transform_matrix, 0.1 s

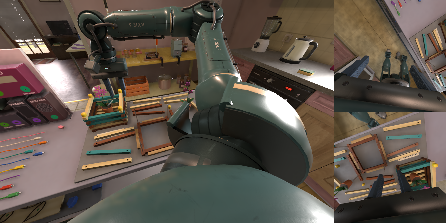R 427 -286 270, 0 1 -100, 72 69 1, 36. L 385 161 405, 0 0 -100, 0 -100 0, 110. Base. Head -59 43. Camera 72 -71 513, 38 -63 -68, -86 -52 0
right matrix: -0.695 0.719 0.001 0.427 0.719 0.695 0.008 -0.286 0.005 0.006 -1.000 0.270; gripper: 0.036
left matrix: 1.000 0.000 0.002 0.385 0.000 -1.000 0.000 0.161 0.002 0.000 -1.000 0.405; gripper: 0.110
base: 0.000 0.000 0.000
head: -1.026 0.750

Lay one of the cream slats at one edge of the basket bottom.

right matrix: -0.571 0.821 0.002 0.438 0.821 0.571 0.009 -0.308 0.006 0.007 -1.000 0.249
left matrix: 1.000 0.000 0.002 0.385 0.000 -1.000 0.000 0.160 0.002 0.000 -1.000 0.405
